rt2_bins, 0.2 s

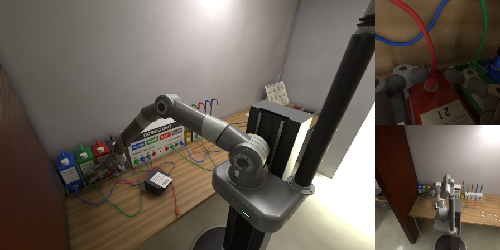R 478 -653 55, 43 -18 -88, 90 7 42, 23, tips 0 -25 158, 30 117 163, 0 21 159, -30 114 165. Base. Camera 529 266 841, -51 -71 -48, -81 59 -1

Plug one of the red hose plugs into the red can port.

0 128 128 129 128 128 128 187 128 128 129 128 130 125 128 127 128 128 133 124 128 128 128
